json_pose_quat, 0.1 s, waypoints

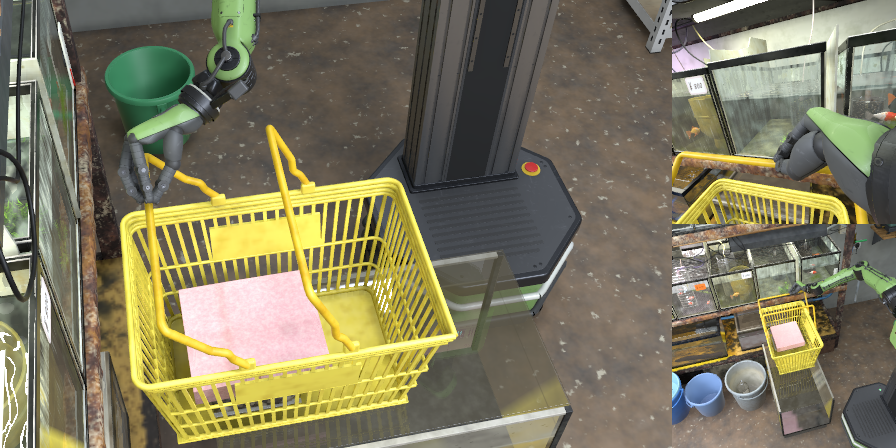R 442 -731 879, 68 -23 -70, -7 -97 25, 0, tips 14 39 124, 22 47 125, 5 57 127, -13 53 123. Camera 1329 -680 1799, -64 16 -75, 21 98 3
{"arm": {"position": [0.442, -0.731, 0.879], "rotation": [0.131, 0.921, 0.016, 0.366], "gripper": 0.000, "thumb": [0.014, 0.039, 0.124], "index": [0.022, 0.047, 0.125], "middle": [0.005, 0.057, 0.127], "ring": [-0.013, 0.053, 0.123]}}

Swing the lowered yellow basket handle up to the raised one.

{"arm": {"position": [0.441, -0.690, 0.899], "rotation": [0.191, 0.925, 0.022, 0.328], "thumb": [0.017, 0.052, 0.119], "index": [0.021, 0.040, 0.122], "middle": [0.005, 0.049, 0.123], "ring": [-0.012, 0.046, 0.120]}}
